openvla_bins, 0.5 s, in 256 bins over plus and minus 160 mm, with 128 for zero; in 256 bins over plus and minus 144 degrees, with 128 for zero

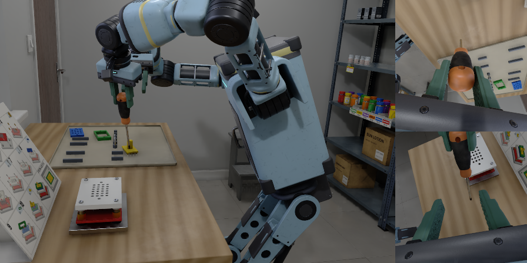R -200 -135 1151, 0 89 -45, -100 -2 -5, 52. L -211 -86 1044, -2 78 63, -93 -25 27, 33. Base. Camera 491, 5 -96 -26

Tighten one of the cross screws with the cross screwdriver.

128 128 128 128 128 128 120 122 130 116 113 136 134 0 128 128 128
